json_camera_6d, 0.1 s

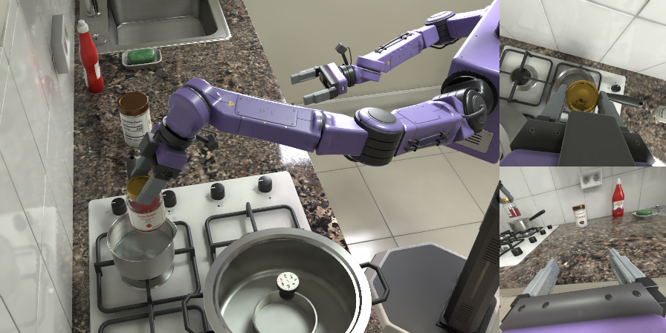R 148 -221 1655, -95 30 -11, -29 -66 69, 94. L -208 37 1124, -53 70 47, -28 -67 69, 60. Camera 1048, 0 -72 -69
{"right": {"position": [0.148, -0.221, 1.655], "rotation": [-0.134, -0.690, -0.712, -0.289, -0.660, 0.694], "gripper": 0.094}, "left": {"position": [-0.208, 0.037, 1.124], "rotation": [-0.798, -0.236, -0.555, -0.279, -0.671, 0.687], "gripper": 0.060}}

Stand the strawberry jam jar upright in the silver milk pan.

{"right": {"position": [0.149, -0.222, 1.655], "rotation": [-0.133, -0.690, -0.711, -0.290, -0.659, 0.694], "gripper": 0.094}, "left": {"position": [-0.216, 0.048, 1.108], "rotation": [-0.787, -0.228, -0.573, -0.313, -0.653, 0.690], "gripper": 0.046}}
